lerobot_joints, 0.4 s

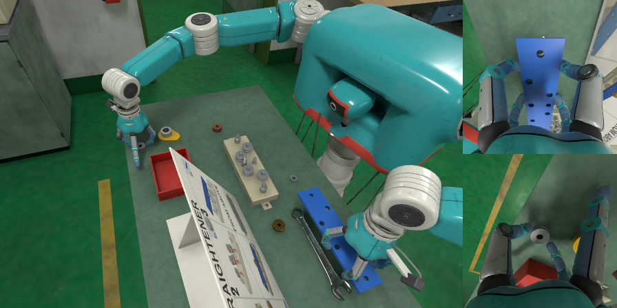R joints 78 44 -74 49 90 -82 -136, 614 -335 25, 0 -1 -100, -92 40 0, 36, tips 0 -24 123, 91 0 113, 0 25 123, -91 0 113. L joints 82 74 -73 123 -84 84 98, 391 265 119, 0 -1 -100, 85 52 0, 72, tips 0 43 123, 42 0 123, 0 -43 123, -42 0 123. Torso joints 380. Base. Camera 724 286 640, -40 -53 -75, -83 56 5
{"right_j1.pos": 78.0, "right_j2.pos": 44.0, "right_j3.pos": -74.5, "right_j4.pos": 49.1, "right_j5.pos": 90.0, "right_j6.pos": -82.1, "right_j7.pos": -136.0, "right_grip.pos": 28, "right_thumb_x.pos": 0.0, "right_thumb_y.pos": -24.1, "right_thumb_z.pos": 122.9, "right_index_x.pos": 91.4, "right_index_y.pos": 0.0, "right_index_z.pos": 112.8, "right_middle_x.pos": 0.0, "right_middle_y.pos": 25.1, "right_middle_z.pos": 122.8, "right_ring_x.pos": -91.3, "right_ring_y.pos": 0.0, "right_ring_z.pos": 112.8, "left_j1.pos": 82.2, "left_j2.pos": 74.1, "left_j3.pos": -73.0, "left_j4.pos": 123.0, "left_j5.pos": -83.5, "left_j6.pos": 83.6, "left_j7.pos": 97.5, "left_grip.pos": 57, "left_thumb_x.pos": 0.0, "left_thumb_y.pos": 43.1, "left_thumb_z.pos": 122.8, "left_index_x.pos": 42.0, "left_index_y.pos": 0.0, "left_index_z.pos": 122.6, "left_middle_x.pos": 0.0, "left_middle_y.pos": -42.6, "left_middle_z.pos": 122.6, "left_ring_x.pos": -42.3, "left_ring_y.pos": 0.0, "left_ring_z.pos": 122.6, "t1.pos": 379.6, "forward.pos": 0.0, "left.pos": 0.0, "turn_left.pos": 0.0}

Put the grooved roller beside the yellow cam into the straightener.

{"right_j1.pos": 77.9, "right_j2.pos": 43.4, "right_j3.pos": -76.7, "right_j4.pos": 48.3, "right_j5.pos": 91.4, "right_j6.pos": -80.3, "right_j7.pos": -136.3, "right_grip.pos": 11, "right_thumb_x.pos": 0.0, "right_thumb_y.pos": -17.1, "right_thumb_z.pos": 121.2, "right_index_x.pos": 95.3, "right_index_y.pos": 0.0, "right_index_z.pos": 109.3, "right_middle_x.pos": 0.0, "right_middle_y.pos": 12.0, "right_middle_z.pos": 119.5, "right_ring_x.pos": -95.2, "right_ring_y.pos": 0.0, "right_ring_z.pos": 109.4, "left_j1.pos": 82.1, "left_j2.pos": 74.2, "left_j3.pos": -73.0, "left_j4.pos": 122.9, "left_j5.pos": -83.4, "left_j6.pos": 83.4, "left_j7.pos": 97.4, "left_grip.pos": 46, "left_thumb_x.pos": 0.0, "left_thumb_y.pos": 12.0, "left_thumb_z.pos": 112.8, "left_index_x.pos": -6.0, "left_index_y.pos": -4.0, "left_index_z.pos": 98.7, "left_middle_x.pos": -2.0, "left_middle_y.pos": 6.4, "left_middle_z.pos": 96.6, "left_ring_x.pos": 7.7, "left_ring_y.pos": -4.0, "left_ring_z.pos": 95.6, "t1.pos": 380.8, "forward.pos": 0.0, "left.pos": 0.0, "turn_left.pos": 0.0}
